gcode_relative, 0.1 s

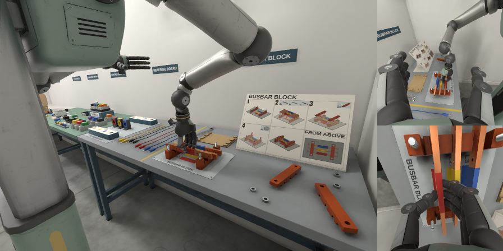R 397 -74 62, 12 5 -99, 99 -1 12, 3, tips 0 -11 144, 23 10 147, 0 10 146, -23 10 146. L 389 193 448, 14 -98 -15, -98 -12 -14, 126, tips 0 76 145, 23 -74 147, 0 -74 147, -23 -74 147. Base. Camera -149 -531 387, 75 60 -29, 61 -79 -7

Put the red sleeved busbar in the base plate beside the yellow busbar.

T1 G91 G1 X0.1 Y0.2 Z-2.5 A0.0 B0.0 C0.0 S0.0
